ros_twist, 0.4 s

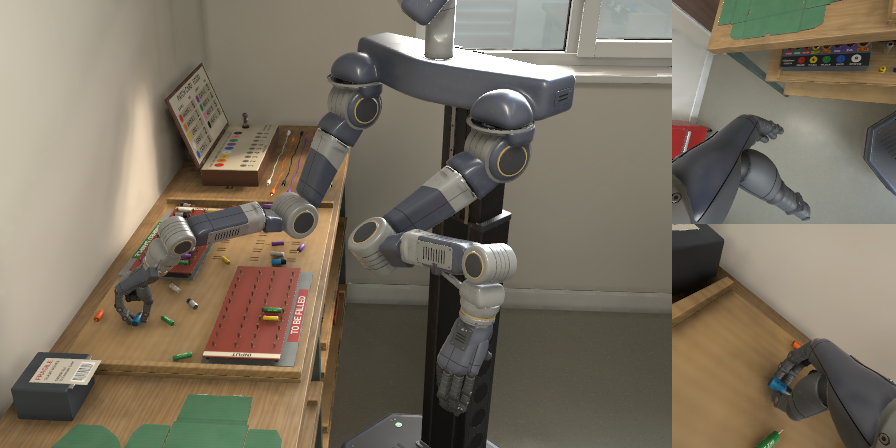R 634 -344 29, -1 0 -100, 70 -71 0, 13, tips 15 32 124, 24 60 126, 7 60 125, -10 40 63, -21 39 57. L 342 380 134, -42 0 -91, -91 0 42, 96, tips 15 12 123, 21 -106 124, 4 -106 125, -13 -107 122, -28 -104 102. Base. Camera 1194 1031 965, -58 -68 -44, -76 65 -1

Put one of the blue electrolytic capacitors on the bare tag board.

right_twist: {linear: {x: -0.007, y: 0.012, z: 0.105}, angular: {x: 0.00, y: 0.00, z: 0.13}}
right_gripper: {position: 0.000}
right_thumb: {thumb_x: 0.000, thumb_y: 0.000, thumb_z: 0.000}
right_index: {index_x: 0.000, index_y: 0.000, index_z: 0.000}
right_middle: {middle_x: 0.000, middle_y: 0.000, middle_z: 0.000}
right_ring: {ring_x: 0.000, ring_y: 0.001, ring_z: -0.006}
right_little: {little_x: -0.002, little_y: 0.003, little_z: -0.005}
left_twist: {linear: {x: 0.000, y: 0.000, z: 0.000}, angular: {x: 0.00, y: 0.00, z: 0.00}}
left_gripper: {position: 0.096}
left_thumb: {thumb_x: 0.000, thumb_y: 0.000, thumb_z: 0.000}
left_index: {index_x: 0.000, index_y: 0.000, index_z: 0.000}
left_middle: {middle_x: 0.000, middle_y: 0.000, middle_z: 0.000}
left_ring: {ring_x: 0.000, ring_y: 0.000, ring_z: 0.000}
left_little: {little_x: 0.000, little_y: 0.000, little_z: 0.000}
cmd_vel: {linear: {x: 0.000, y: 0.000}, angular: {z: 0.000}}
